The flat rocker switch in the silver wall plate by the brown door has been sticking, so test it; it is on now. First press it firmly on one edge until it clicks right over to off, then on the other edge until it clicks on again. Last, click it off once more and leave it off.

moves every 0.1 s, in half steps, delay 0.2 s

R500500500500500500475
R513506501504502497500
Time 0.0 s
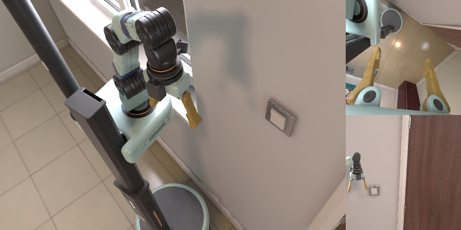C553 R485637356500600500579500438100e461606391

R533514501507506492460
R555524501511508485460
R572532503516512478460
R576534502519514475464
R576530502521516473460
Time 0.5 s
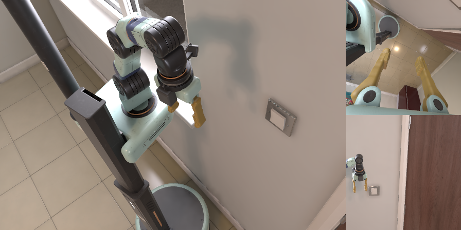C553 R494640356508600506576498435053e463607389

R572528503521516471469
R568528502519516472500
R564526501519516472500
R562524501521518473500
R560522502521518473500
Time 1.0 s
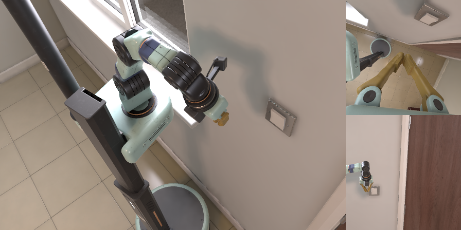C553 R513649357532592521565495424000e466609385

R558520502519516472500
R553518501519516472500
R551518499521516473500
R547518500519516475500
R541514500515514476500
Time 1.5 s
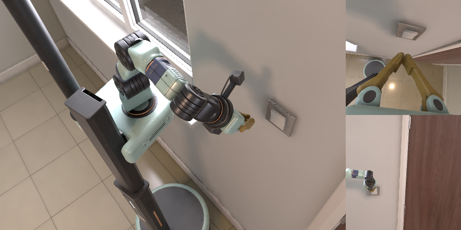C553 R529655358557576531551497414000e466610382

R531510500512510481500
R518508498508508488500
R508504498
R502500500502502498500
hold
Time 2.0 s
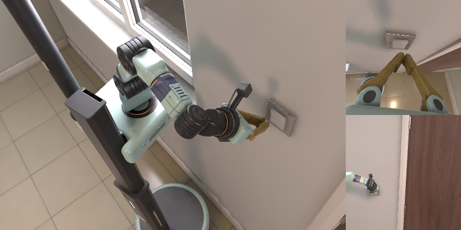C553 R537658358571562533542500409000e468612380

hold
R507506505
R515514511
R522524516
R527532521
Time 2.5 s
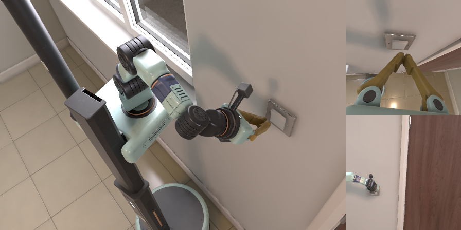C553 R538659359572561533542500409000e468612380

R529530522500498498500
R527520521
R522512518
R522504516
R519500514
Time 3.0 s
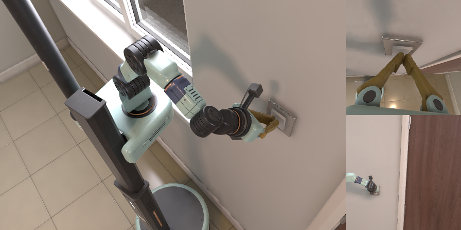C553 R545666364572561534543500410000e471613381

R517500513
hold
hold
R505502503
R495502495
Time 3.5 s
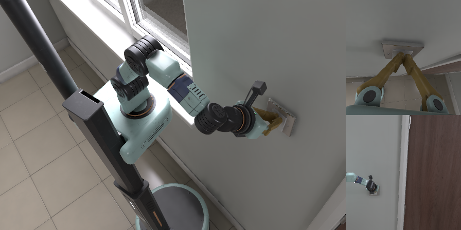C553 R547666366572561534543500410000e473614381

R485508489
R478514482
R480526484
R488536490
R502536502
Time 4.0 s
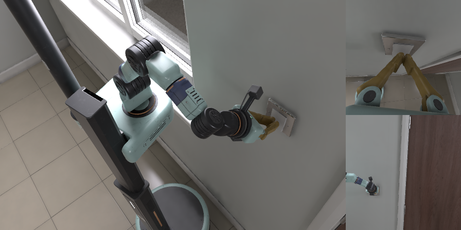C553 R545668364572561534543500410000e472614380

R512530510
R520518516
R522508518
R519500514
R515498513
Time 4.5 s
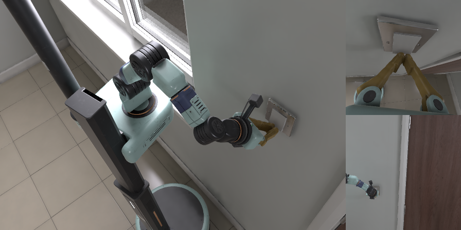C553 R547676365572561534543500410000e474616378

R515498511
R515498511
hold
hold
R505498503
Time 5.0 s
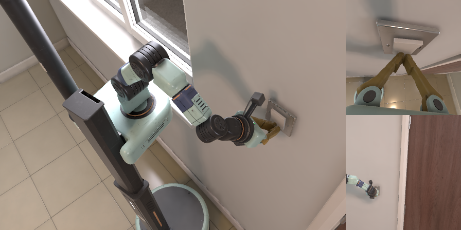C553 R547676366572561534543500410000e475616379

R495498495
R485494489
R478486484
R478472484
R488462490
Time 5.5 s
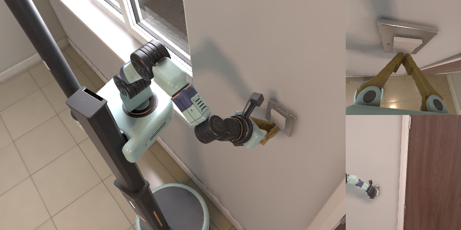C553 R546675365572561534543500410000e474616379

R502462500
R512472510
R522484518
R524494517
R519498514
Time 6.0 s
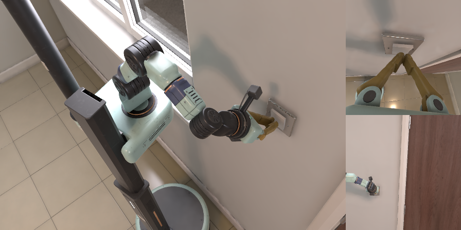C553 R545667364572561534543500410000e472613380

R517500513
hold
hold
hold
R507500505
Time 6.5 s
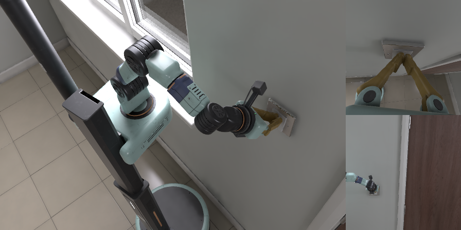C553 R547666366572561534543500410000e473614382

R495500495
R478496484
R462488473500502502540
R451476463499502506540
R447466464496500509540
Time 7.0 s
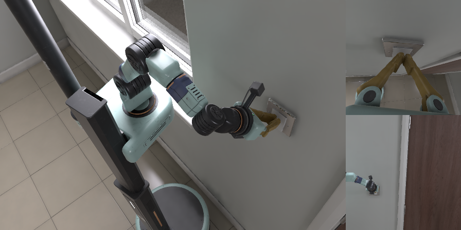C553 R545665364572561534543500410000e472613381

R451464470493500514540
R458466476493500516540
R472474483495500513540
R481486490498500509540
R491494496499500504540
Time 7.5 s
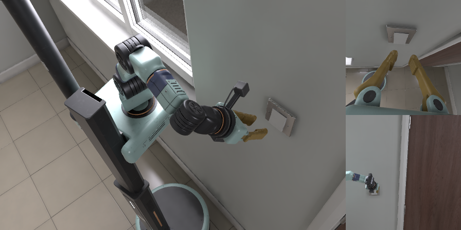C553 R532657355565569530542500409042e467611381

R498498498498498500540
hold
R502500500500500500500
hold
hold
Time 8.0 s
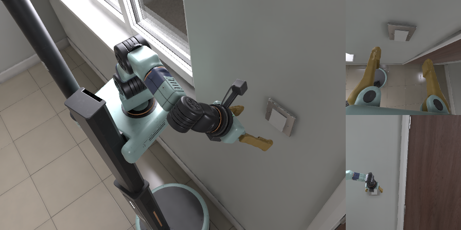C553 R530655354563571530543500410100e466611380

hold
hold
hold
hold
hold
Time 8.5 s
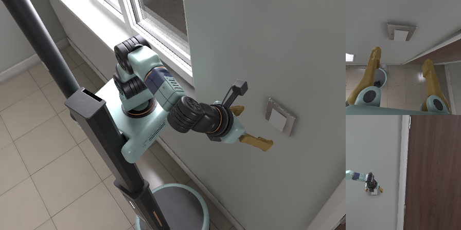C553 R530655354563572530543500410100e466611380

hold
hold
hold
hold
hold
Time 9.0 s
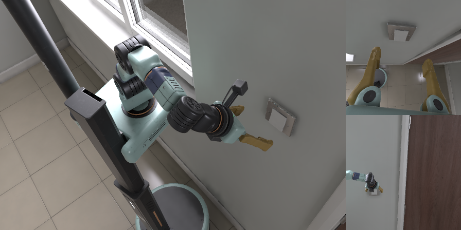C553 R531655354563572530543500410100e466611380

done
